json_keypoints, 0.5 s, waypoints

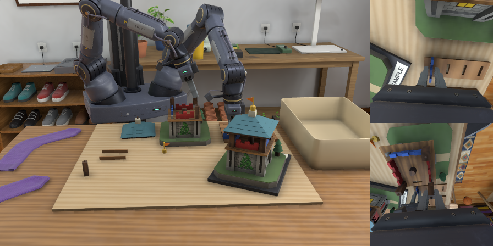R 466 129 172, 12 32 -94, -94 35 0, 15. L 589 224 44, 0 1 -100, -94 35 0, 16. Base. Camera 1653 -374 588, -86 33 -38, 37 93 -2
{"right": {"points": [451.2, 90.4, 284.5, 482.1, 122.9, 171.8, 449.4, 135.1, 171.7]}, "left": {"points": [589.2, 223.1, 163.5, 572.3, 230.5, 43.6, 606.2, 217.8, 43.5]}, "base": [0.0, 0.0, 0.000]}

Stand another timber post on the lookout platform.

{"right": {"points": [450.4, 90.6, 262.2, 474.3, 125.7, 149.5, 455.5, 132.7, 149.5]}, "left": {"points": [589.4, 223.2, 155.5, 572.7, 230.6, 35.5, 606.5, 217.9, 35.5]}}
